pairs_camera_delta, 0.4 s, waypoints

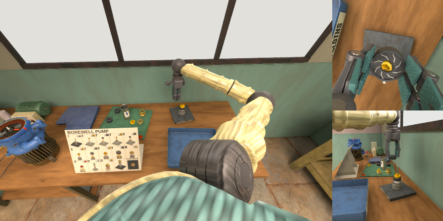R 75 -112 963, -1 70 71, -13 -71 70, 48. Base. Head -55 45. Camera 849, 0 -70 -72

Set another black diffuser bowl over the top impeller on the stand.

position x=+58 y=-10 z=+18 rotation rx=+0.3 ry=+1.3 rz=+0.6 grip=-4 | base forward=+0 left=+0 turn_left=+0.0 | head pan=+0.1 tilt=+0.0
